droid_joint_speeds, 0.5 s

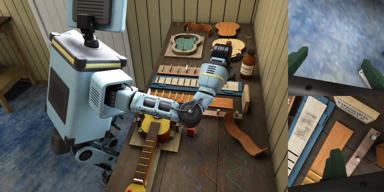R joints 95 60 -44 90 -105 103 30, 560 -441 1053, 28 4 -96, -13 -99 -8, 0. L joints 25 3 27 26 -112 35 49, 260 272 361, 38 -36 -85, -70 -72 -1, 110. Torso joints 423. Base. Camera -247 -995 1825, 39 64 -66, 80 -59 -10

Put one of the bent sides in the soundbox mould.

[0.03, 0.01, 0.00, -0.23, 0.12, 0.13, -0.16, 0.89, 0.00, 0.00, 0.00, 0.01, 0.00, 0.00, 0.01, 0.00, 0.000, 0.000, 0.001, -0.001]
